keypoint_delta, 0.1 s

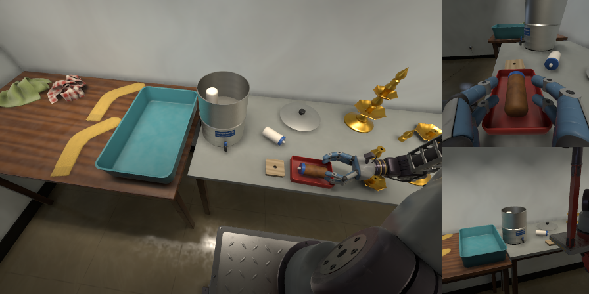R 432 655 354, -92 34 19, 20 0 98, 55, tips 18 -36 146, 18 35 146, -18 38 146, -18 -38 146. Base. Camera 729, 0 82 57, 100 0 0

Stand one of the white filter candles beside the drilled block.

R503463514504508478503518497t500496500i500505500m500503500r500497500 B500500500
